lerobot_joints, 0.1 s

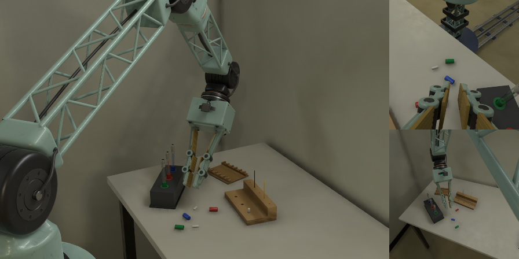R joints 50 65 73 1 83 0, 509 -562 90, -41 50 -76, 77 63 0, 17. Torso joints 161. Base. Camera -929 69 895, 84 -38 -38, -42 -91 -3
{"j1.pos": 49.9, "j2.pos": 64.8, "j3.pos": 72.8, "j4.pos": 0.7, "j5.pos": 82.7, "j6.pos": 0.4, "grip.pos": 10, "t1.pos": 160.5, "forward.pos": 0.0, "left.pos": 0.0, "turn_left.pos": 0.0}

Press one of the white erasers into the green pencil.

{"j1.pos": 50.2, "j2.pos": 70.5, "j3.pos": 66.0, "j4.pos": -0.1, "j5.pos": 90.1, "j6.pos": 0.1, "grip.pos": 10, "t1.pos": 160.5, "forward.pos": 0.0, "left.pos": -0.1, "turn_left.pos": 0.0}
